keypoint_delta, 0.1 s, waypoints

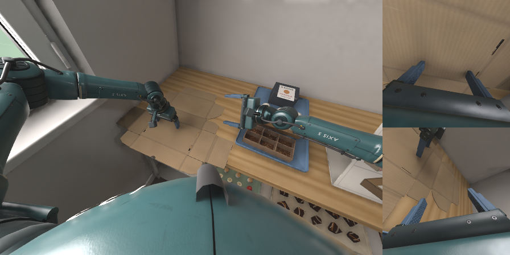R 151 399 432, -67 41 62, -2 -85 53, 100. L -114 497 448, 10 97 21, -91 0 42, 100. Base. Head 6 50. Camera 1354, 0 77 64, 100 0 0

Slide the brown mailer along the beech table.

R499499501502503499499503500 L497508496499500497499500497 E503499
